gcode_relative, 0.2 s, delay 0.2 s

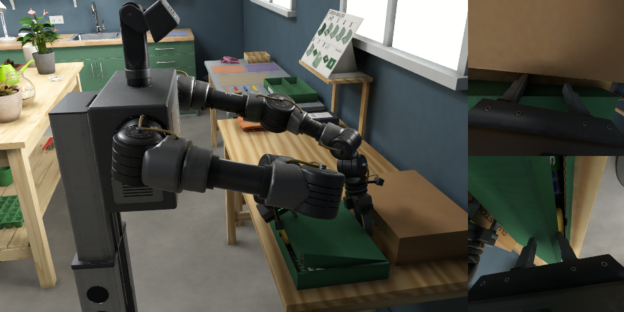R 445 29 930, 40 46 -79, -87 -8 -49, 41. L 699 53 862, 19 -24 -95, 3 -97 25, 70. Base. Camera 222 -1112 1658, 5 91 -41, 100 -7 -2

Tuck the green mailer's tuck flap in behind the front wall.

T1 G91 G1 X-1.2 Y0.0 Z-5.6 A-0.1 B-0.1 C-0.3 S44.5
